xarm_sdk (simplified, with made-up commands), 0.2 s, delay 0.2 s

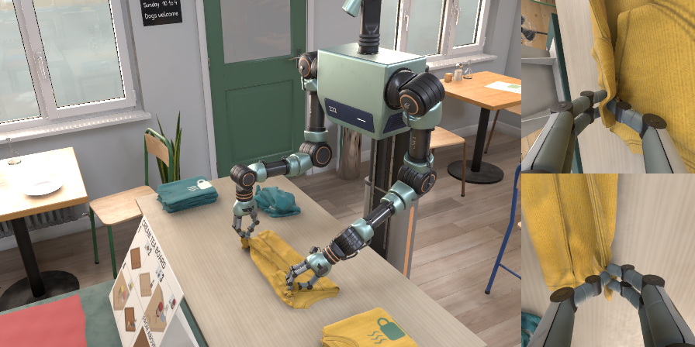R 426 -183 77, 0 0 -100, 100 -6 0, 0, tips 0 -5 143, 12 6 145, -12 5 145. L 433 106 33, 71 -32 -63, -58 25 -78, 0, tips 0 6 143, 12 -9 145, -12 -8 145. Base. Camera 1162 1114 1035, -48 -77 -43, -84 54 -4
right.set_servo_cartesian([426.0, -183.4, 77.5, -179.9, -0.1, 86.5])
right.set_gripper_position(0)
right.move_thumb(0.0, -5.4, 142.8)
right.move_index(11.5, 6.5, 144.6)
right.move_middle(-11.5, 5.1, 144.6)
left.set_servo_cartesian([433.2, 105.8, 33.2, -128.9, -0.6, -113.8])
left.set_gripper_position(0)
left.move_thumb(0.0, 5.7, 142.6)
left.move_index(11.5, -8.6, 145.3)
left.move_middle(-11.5, -7.8, 144.9)
base.move(0.0, 0.0, 0.0)

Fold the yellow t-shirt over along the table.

right.set_servo_cartesian([415.2, -184.3, 73.9, -186.8, -4.3, 86.5])
right.move_thumb(0.0, 11.7, 132.4)
right.move_index(11.5, -7.2, 137.8)
right.move_middle(-11.5, -8.6, 137.5)
left.set_servo_cartesian([432.9, 105.8, 33.3, -128.8, -0.6, -113.8])
left.move_thumb(0.0, -11.3, 132.9)
left.move_index(11.5, 6.3, 138.8)
left.move_middle(-11.5, 7.3, 137.7)
